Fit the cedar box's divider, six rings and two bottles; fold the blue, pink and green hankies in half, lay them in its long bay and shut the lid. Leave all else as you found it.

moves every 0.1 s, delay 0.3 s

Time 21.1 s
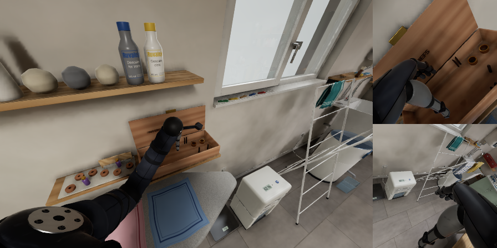C535 R649538237500600500543500590096t515488623i521606624m504606625r487607622l472604602e632557176 L488614373498599512515512402084t515502626i521404626m504402625r488402622l472400605e447625308 E526534

L488501499t500492500i500504500m500503500l500502501
Lt500498500i500501500m500501500
L500500500500499500500t500491500i500505500m500503500
Lt500503500i500498500m500499500
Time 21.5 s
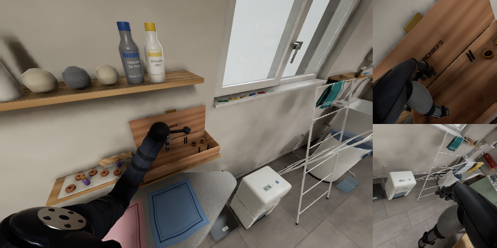C535 R649538237500600500543500590096t515488623i521606624m504606625r487607622l472604602e632557176 L477615372497599517517517403076t515499625i521409626m504408625r488408622l473406607e438627303 E526534

L500500500t500503500i500498500m499500500l500501500
L496500498m500499500
L491500496m500501500r500501500l500501500
L486500493501499500500t500498500i500501500r500502500e486501493
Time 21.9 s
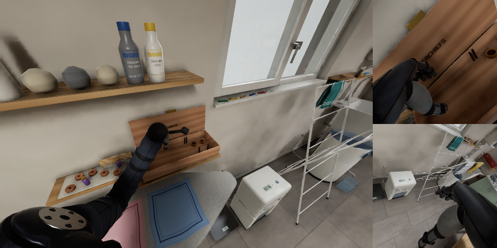C535 R649538237500600500543500590096t515488623i521606624m504606625r487607622l472604602e632557176 L476615372497598517518517403066t515492625i521412626m504410625r488409622l472407608e437627302 E526534

L481500491501498500500t500488500i500506500m500503500r500503500l500502501
L475501488501497500500t500499500i500501500m500501500
L470501485501497501500t501488500i500507500m500505500r500503500l500502501
L466501483501497501500t500503500i500499500m500501500l500502501
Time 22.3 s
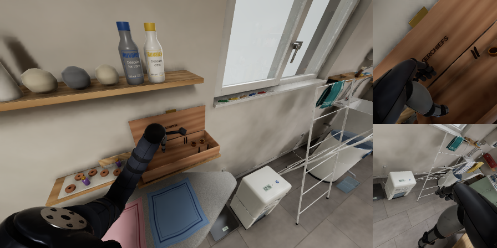C535 R649538237500600500543500590096t515488623i521606624m504606625r487607622l472604602e632557175 L471615370497598518519518404070t515495625i521410626m504410625r488410622l473409608e432628299 E526534

L464501483501497500500t500494499i500504500m500502500r500503500l500503500
L462501482502496500500t499504499i500501500m500502500l500501500
L462502482502496501500t500502500i500500499m500501500r500501500l500501500
L462502483501496501500t500499500i500500499r500503500l500503500
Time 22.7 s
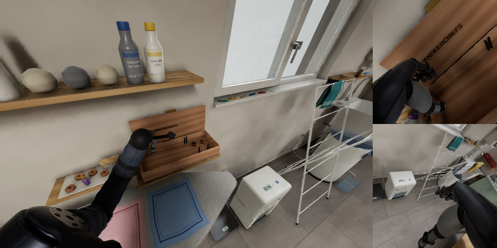C535 R649538237500600500543500590096t515488623i521606624m504606625r487607622l472604602e632557175 L458615363495598519523520405059t515488625i521415626m504414625r488413622l472411609e423629289 E526534

L462502484501496501500t501491500i500503500m500502500r500504500l500505500
L462503486501496501500t500498500i500502501m500501500
L460504488501495501500t501487498i500509500m500506499r500504500l500503500
L460504490501495501500t499501500i500504500m500504500
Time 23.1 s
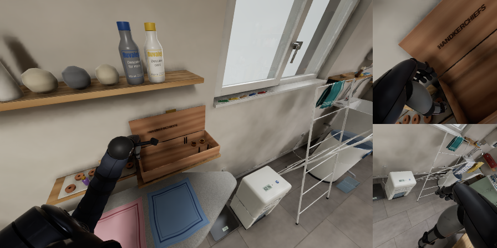C535 R649537237500600500543500590096t515488623i521606624m504606625r487607622l472604602e632557175 L443616356494598521528522407059t515489625i521416625m504415625r488415622l473414609e416630278 E526534

L460504490501496501500t500499500i500501500m500501500r500504500l500503500
L461504490501496500500t500494499i500504499m500503500
L463504491501496500500t500501500i500501500m500501500r500501500l500500499e495497476
L468504492501496501500t500501500i500501500r500501500l500501500
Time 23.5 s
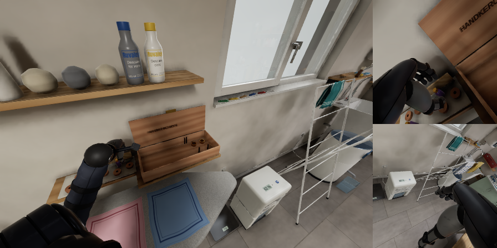C535 R649538237500600500543500590096t515488623i521606624m504606625r487607622l472604602e632557175 L424618350491597523534524409044t515481624i521423625m504420625r488421622l473419609e412631261 E526534

L473503493500496501500m500501500
L479502494t500499500i500501500m500501500r500502500l500502500
L484502496500498500500t500492499i500504500m500502500
L490501498t500499500i500501500m500501500l500501500
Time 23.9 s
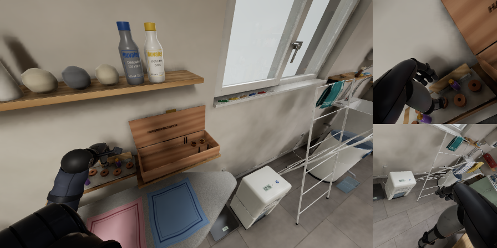C535 R649537237500600500543500590096t515488623i521606624m504606625r487607622l472604602e632557175 L409619347490597523539525412043t515480624i521424625m504421625r488423622l472420609e410630253 E526534

L496500499t500503500m500503500
hold
hold
hold
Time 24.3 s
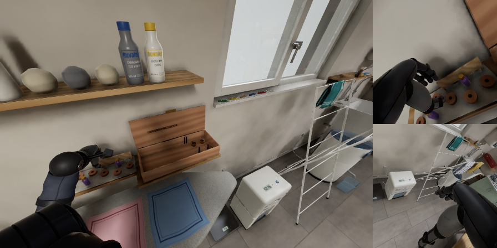C535 R649537237500600500543500590096t515488623i521606624m504606625r487607622l472604602e632557175 L402620345489597523542525413038t515477624i521426625m504423625r488424622l472422609e410629250 E526534

L500500501501500501500r500501500l500501500
L501501503t500498500i500501500
L501502505502500501500t500491499i500505499m500502500r500504500l500504500
L501503508504500502500t500499500i500501500m500501500l500503500
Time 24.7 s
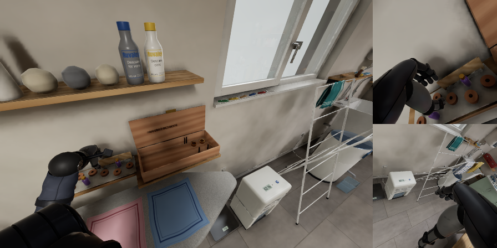C535 R649537237500600500543500590096t515488623i521606624m504606625r487607622l472604602e632557175 L402620345489597523542526413041t515481624i521425625m504425625r488424622l472422609e410629250 E526534

L501504511505501502500t501489498i500506499m500504499r500505500l500505500
L501505514506501502500t500500501i500501501m500503500
L501505516507500503500t500499501i500503500m500508500r500505500l500505500
L501506517507500503500t499500502i500503501m500504501r500505500l500505500
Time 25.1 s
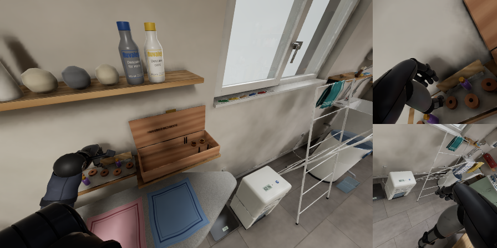C535 R649537237500600500543500590096t515488623i521606624m504606625r487607622l472604602e632557175 L403621348487595527541530414035t515476623i521428625m504426625r488428622l472426609e412630250 E526534

L501508518507500503500t500497500i500505500m500504500r500505500l500505500
L500510517506500503500t500495500i500505500m500504500
L498512515504500502500t500492498i500504499m500502499
L497513513503500501500t501482494i500508497m500505498
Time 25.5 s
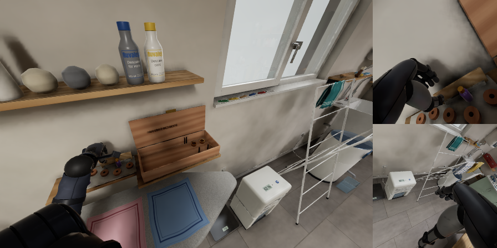C535 R649537237500600500543500590096t515488623i521606624m504606625r487607622l472604602e632557175 L403624357483591538539541418025t515473625i521433626m504433625r488435622l472433609e416633251 E526534

L497511511502500501500t500497499i500502500m500501500
L497509508t501492498i500505499m500503500
L498506506501500500500t499510504i500497502m500499502
L499504503m500499501
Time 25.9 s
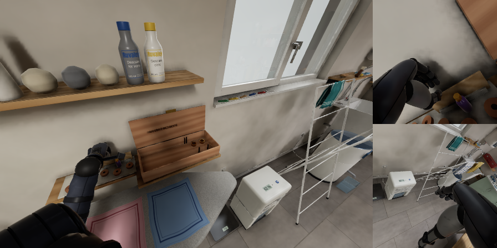C535 R649537237500600500543500590096t515488623i521606624m504606625r487607622l472604602e632557175 L402628362481589541538546419007t516460621i521440624m504438624r488437622l472434609e419634251 E526534

Lt499509502
hold
hold
L500502500
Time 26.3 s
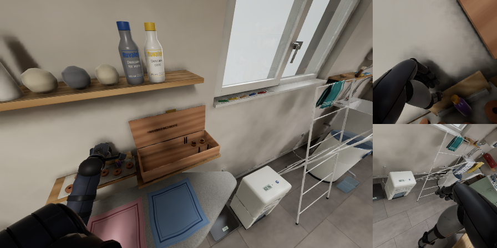C535 R649537237500600500543500590096t515488623i521606624m504606625r487607622l472604602e632557175 L401630364480588542538547420016t515468624i521438626m504437625r488437622l472434609e420635252 E526534

L500505500
L500508500
L500510499
L499510499
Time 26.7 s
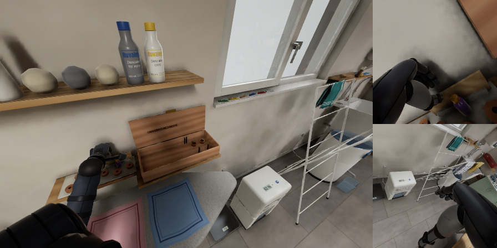C535 R649537237500600500543500590096t515488623i521606624m504606625r487607622l472604602e632557175 L401631364480588542538547420018t515470624i521437626m504437625r488437622l472434609e420635252 E526534

L499510500
L500511500
L500511500
L500508500
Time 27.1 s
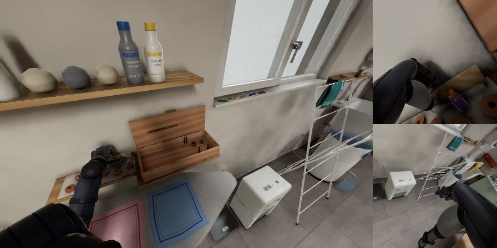C535 R649537237500600500543500590096t515488623i521606624m504606625r487607622l472604602e632557175 L401636364480588542538547420018t515470624i521437626m504437625r488437622l472434609e422636250 E526534

L500506500
hold
hold
Lt500496500i500505500m500504500r500504500l500504500
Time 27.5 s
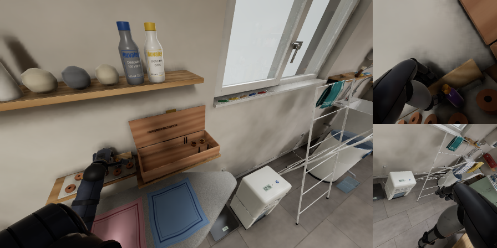C535 R649537237500600500543500590096t515488623i521606624m504606625r487607622l472604602e632557175 L401639364480588542538547420018t515470624i521437626m504437625r488437622l472434609e423636249 E526534

L499500501t500495500i500506500m500505500r500505500l500505500
Li500506500m500505500r500505500l500505500
Lt500496500i500507500m500505500r500505500l500505500
Lt500501500i500506500m500505500r500505500l500505500
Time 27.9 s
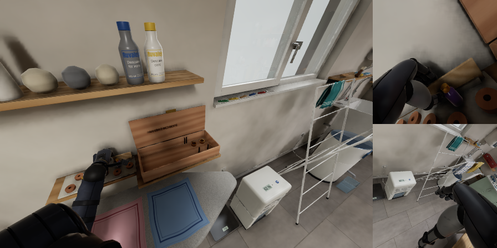C535 R649537237500600500543500590096t515488623i521606624m504606625r487607622l472604602e632557175 L401640364480588542538547420012t515467624i521441626m504440626r488440622l472438609e424636249 E526534

Li500505499m500506500r500505500l501500500
Lt500498500m500501500r500506500l501501500
Lt501492498i500504498m500500499r500507500
Lt501488496i500505498m500500498r500502499
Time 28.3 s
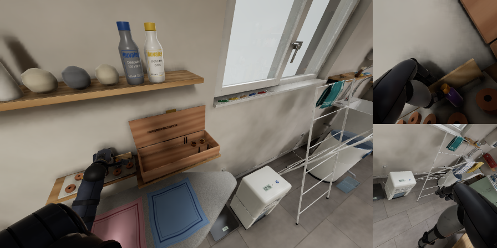C535 R649537237500600500543500590096t515488623i521606624m504606625r487607622l472604602e632557175 L401640364480588542537547420006t515467625i521447626m504446626r488445622l472441610e423636249 E526534

Lt501489497m500501499r500504498
Ll500501500
hold
hold
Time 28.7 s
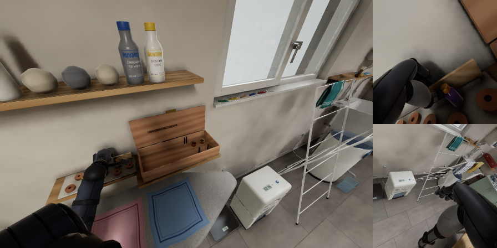C535 R649537237500600500543500590096t515488623i521606624m504606625r487607622l472604602e632557175 L401640364480589542537547420003t515465624i521448625m504446624r487447623l473442610e423636249 E526534

Ll500501500
hold
hold
hold
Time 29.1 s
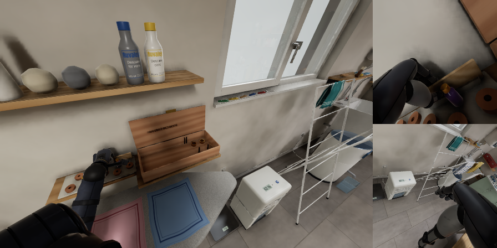C535 R649537237500600500543500590096t515488623i521606624m504606625r487607622l472604602e632557175 L401640364481588542537547420003t515465624i521448625m504447625r487447623l473443610e424636249 E526534

hold
L500498500
L500495500
L500491500i499504499r501505498l500501499e494497501
L500489500
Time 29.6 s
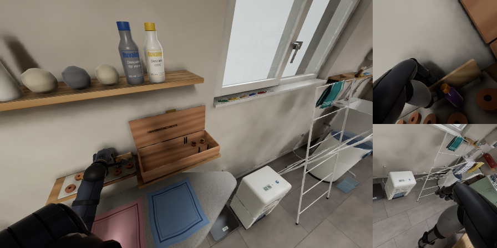C535 R649537237500600500543500590096t515488623i521606624m504606625r487607622l472604602e632557175 L401640364481588542537547420003t515466625i521448625m504447625r487448623l473443610e423636249 E526534

L500487500
L500484500499500500500t501490497l500499500
L501482499498500499500i500506498l500499500
L501481498498500499500
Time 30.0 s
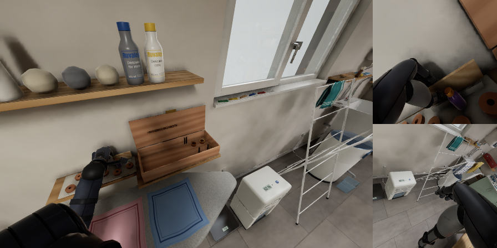C535 R649538237500600500543500590096t515488623i521606624m504606625r487607622l472604602e632557176 L401636364480588542537547420003t515465624i521448626m504447624r487449622l473444609e421635249 E526534

L501481497497500499500t500491497
L502481497497500499500
L504484497496501498500
L506486495496503498500
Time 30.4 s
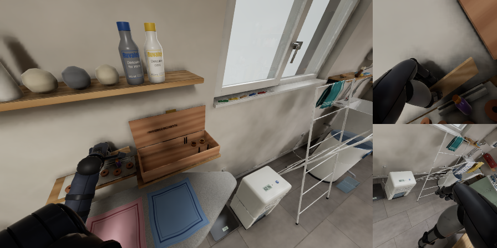C535 R649538237500600500543500590096t515488623i521606624m504606625r487607622l472604602e632557176 L402628363481590540538544419003t515465624i521447626m504447624r487450622l473443609e418634253 E526534

L508489494496504499500
L510492493496505499500
L510494493496505498500
L510495494497504498500
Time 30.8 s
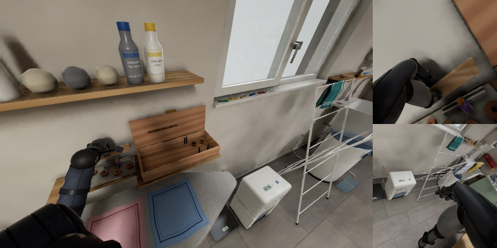C535 R649538237500600500543500590096t515488623i521606624m504606625r487607622l472604602e632557176 L404621361485592535536538415003t515465624i522448626m504447624r487450622l473443609e413632257 E526534

L508495495497504499500
L507496496497503499500
L505497497498502499500
L504498498499502499500
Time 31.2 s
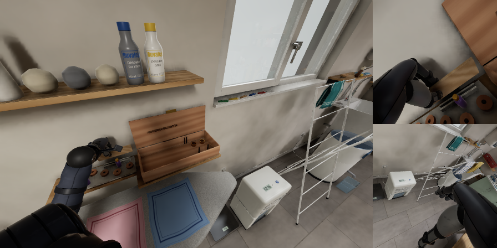C535 R649538237500600500543500590096t515488623i521606624m504606625r487607622l472604602e632557176 L409619358489594531531533411003t515465624i522448626m504447624r487450622l473443609e410630258 E526534

hold
hold
hold
L504500500500502500500t499485495i499509496m500501499
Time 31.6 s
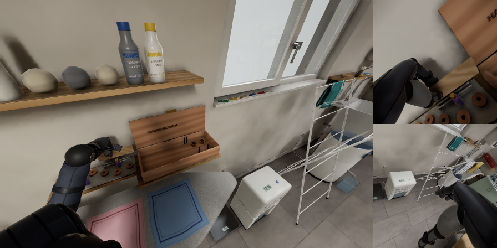C535 R649538237500600500543500590096t515488623i521606624m504606625r487607622l472604602e632557176 L410618357491595530529531409003t515465624i522448626m504447624r487450622l473443609e410629259 E526534

L508499499499503500500t500479492i498512495m500503499r501503498
L512499499499505500500t501478492i498512495m500503499
L515498500499506500500i499513495m500503499
L519498500499508500500t501479492r500502499
L523498500498509500500i499515494
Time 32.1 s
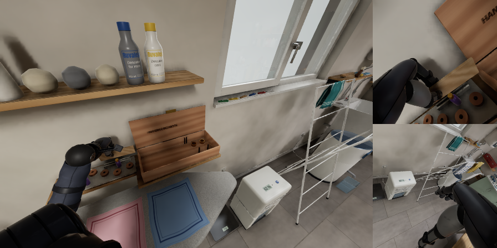C535 R649538237500600500543500590096t515488623i521606624m504606625r487607622l472604602e632557176 L413618357492595529526530408001t515464624i520448626m504448624r488450621l473443609e409629259 E526534

L527498500498511499500
L530498500498512499500e493495509
L534498501498514500500e493494512
L535498502497515500500
